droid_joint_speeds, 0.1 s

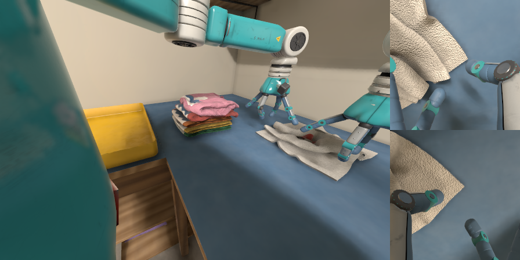R joints 88 0 -74 35 85 -83 -117, 540 37 75, 0 0 -100, -98 22 0, 38, tips 0 -25 123, 96 0 108, 0 26 123, -96 0 109. L joints 78 37 -73 52 -92 83 -161, 604 251 80, -1 -1 -100, -98 18 1, 36, tips 0 25 123, 91 0 113, 0 -24 123, -91 0 113. Torso joints 437. Base. Head 52 29. Camera 134 71 256, 54 69 -48, 78 -62 0

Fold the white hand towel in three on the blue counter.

[-0.02, -0.07, 0.00, -0.13, -0.02, 0.05, -0.02, 0.70, 0.000, 0.000, 0.000, 0.000, 0.000, 0.000, 0.000, 0.000, 0.000, 0.000, 0.000, 0.000, -0.01, -0.07, -0.02, -0.06, -0.02, -0.01, -0.08, 0.72, 0.000, 0.000, 0.000, 0.000, 0.000, 0.000, 0.000, 0.000, 0.000, 0.000, 0.000, 0.000, 0.000, 0.000, 0.000, 0.00, 0.00, 0.00]
